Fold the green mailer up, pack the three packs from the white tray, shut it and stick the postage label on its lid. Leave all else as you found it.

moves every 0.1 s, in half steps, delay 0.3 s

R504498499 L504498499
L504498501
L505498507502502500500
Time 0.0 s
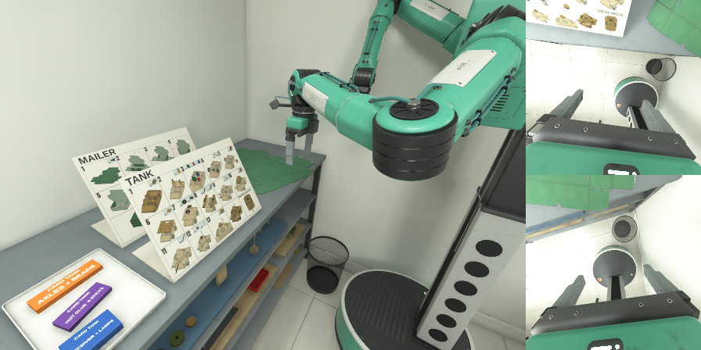C526 R607571512500600500558500582110e639442558 L535569427500600500558500581110e561524338

L508498515502506500500
R502500502 L511498523504508497500e490504516
L515500532506510497500e486500516
L518500540508514497500e483502523
L521498547508518497500e480504529
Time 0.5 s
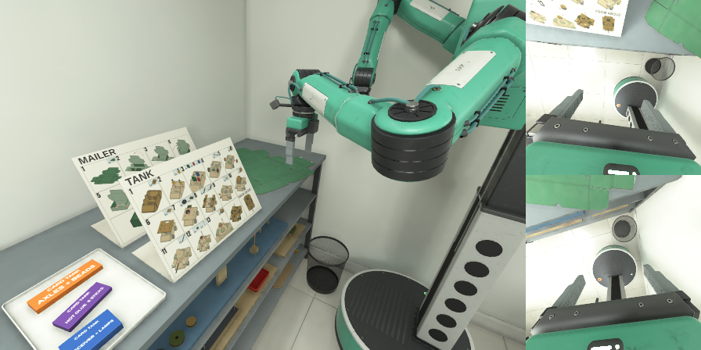C526 R607571511500600500558500582110e639442558 L536569428500600501560499580110e561525339

L524496555509520495500e477504534
L529496560511524494500e475500538
L534494564512526496500e474498542
L536492567512528496500e470492547
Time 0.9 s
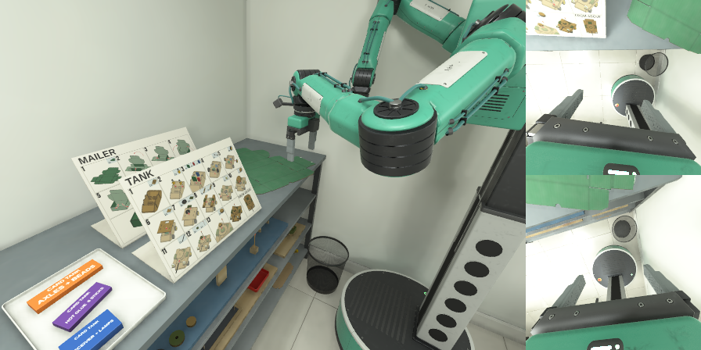C526 R607571512500600500558500582110e639442558 L539569437503600506568493573110e557525343

L538490569512532496500e467488551
L541488571510534497500e464482556
L544488568510534499500e464476558
L544486566508534499500e464468558
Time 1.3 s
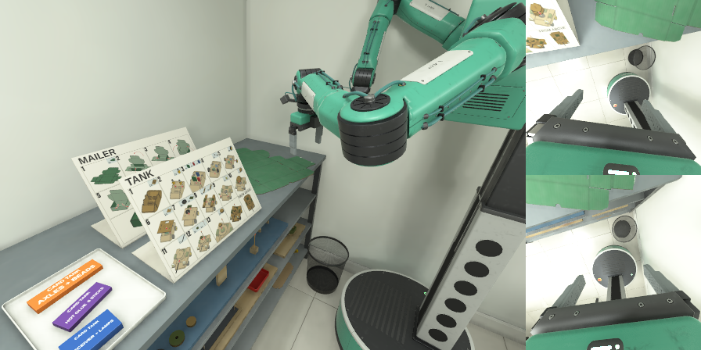C526 R607571512500600500558500582110e639442558 L545568451509599513581485557110e551524352

L543484560508534499500e467462561
L542484554506534501500e468456559
L541486549504534501500e470450559
R504498499 L536486541503534504500e472442559
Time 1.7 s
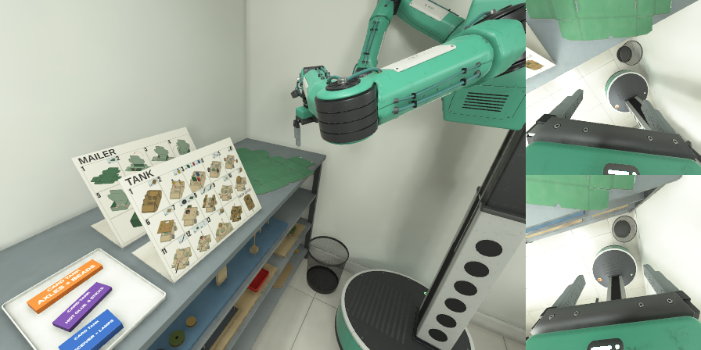C526 R607571512500600500558500582110e639442558 L554566466514598517592481533110e543518364

L529488534501532506500e476436556
L524490527501530506500e482432553
L517490520499528506500e485426549
L510490513497524507500e491430550
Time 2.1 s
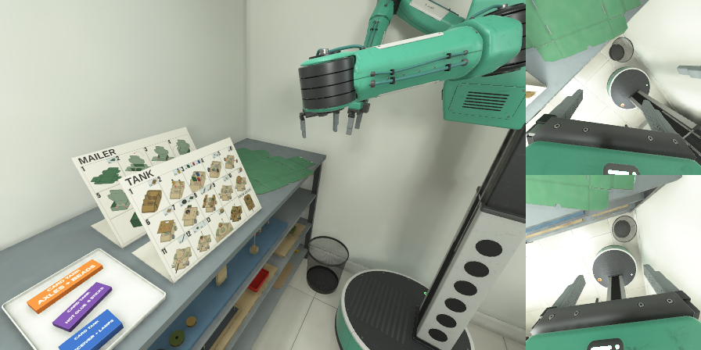C526 R607571512500600500558500582110e639442558 L562563477517597516598481507110e537507377

Re496502501 L503490508495522509500e494428543
L497492505495520509500e498424539
Re501508506 L490492499495518509500e503430534
L485490496496514511500e506432529
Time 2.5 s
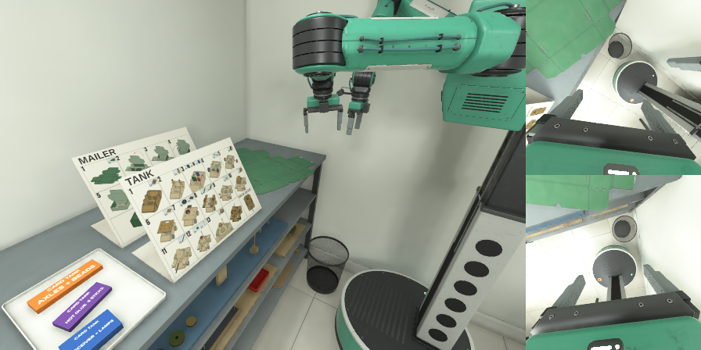C526 R607571512500600500558500582110e639442558 L565562482515598511598486486110e533491388

L485490492496512511500e510438527
L483488492495510509500e509444521
L482490490495508509500e511448521
L482490490495506509500e511454519
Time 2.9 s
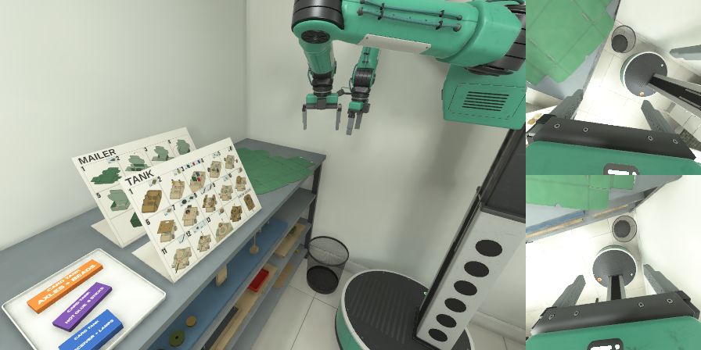C526 R607571512500600500558500582110e639442558 L563561482509599506596493473110e534475395

L483490492497504507500e510466513
L487490494497504505500e508474511
L491492495e505482509
L495496497498502502500e503490506
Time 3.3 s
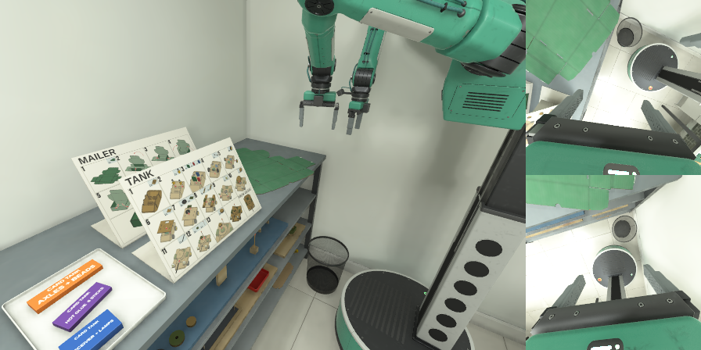C526 R607571512500600500558500582110e639442558 L558559480503600502594498467110e536463398

Le501496506
L502498500
hold
hold
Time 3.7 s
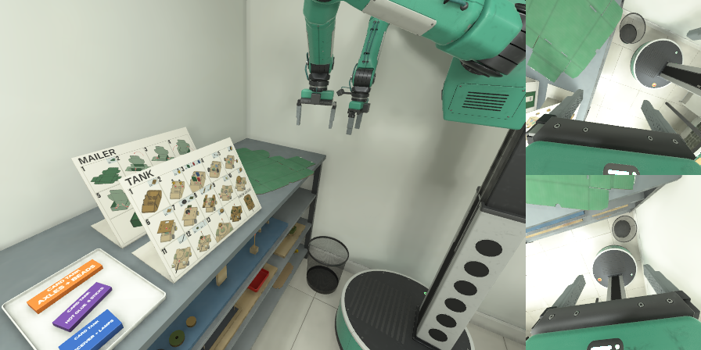C526 R607571512500600500558500582110e639442558 L556557479501600500594499465110e538458399

hold
hold
L504498499
L506496499
L506496499
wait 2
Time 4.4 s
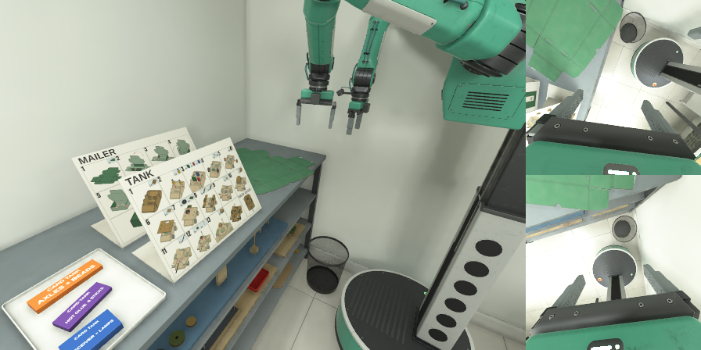C526 R607571512500600500558500582110e639442558 L555557479500600500594499465110e538457400

hold
L504498499e506484511
Le518454528
Le528436542
Le531436544
